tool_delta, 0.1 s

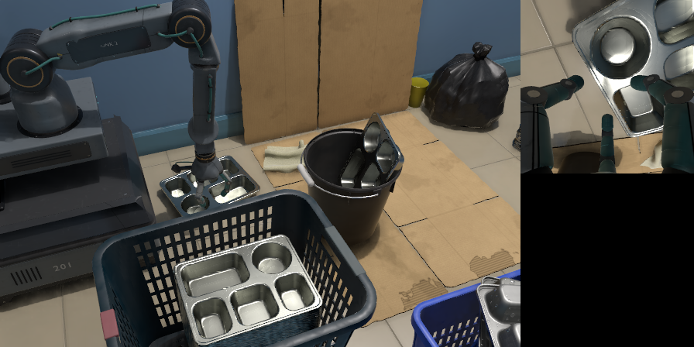R -158 1074 1132, 0 100 0, 38 0 93, 68, tips 0 -42 146, 36 21 146, -36 21 146. Camera 1173, 0 66 75, 100 0 0

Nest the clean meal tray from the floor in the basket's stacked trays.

R522526505500500500499t500499500i500500500m500500500
